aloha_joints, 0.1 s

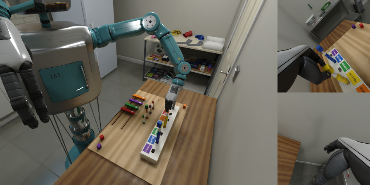R joints 106 12 -53 67 54 -107 42, 562 -102 555, 0 0 -100, 100 0 0, 96, tips 15 -12 123, 21 106 124, 4 106 125. L joints -56 135 5 76 19 45 68, 485 398 200, 4 -4 -100, -49 87 -5, 4, tips 15 -33 123, 16 -59 125, 6 -45 63. Torso joints 442. Base. Camera 840 -67 732, -64 47 -61, 58 82 3
[-0.985, 2.350, 0.091, 1.320, 0.330, 0.792, 1.179, 0.04, 0.015, -0.033, 0.123, 0.016, -0.059, 0.125, 0.006, -0.045, 0.063, 1.842, 0.202, -0.922, 1.161, 0.948, -1.863, 0.728, 1.00, 0.015, -0.012, 0.123, 0.021, 0.106, 0.124, 0.004, 0.106, 0.125, 0.442, 0.000, 0.000, 0.000]

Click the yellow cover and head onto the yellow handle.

[-1.036, 2.346, 0.110, 1.295, 0.335, 0.791, 1.163, 0.00, 0.020, -0.068, 0.106, 0.023, -0.024, 0.105, 0.006, -0.045, 0.063, 1.847, 0.192, -0.926, 1.140, 0.945, -1.857, 0.720, 1.00, 0.015, -0.012, 0.123, 0.021, 0.106, 0.124, 0.004, 0.106, 0.125, 0.441, 0.000, 0.000, 0.000]
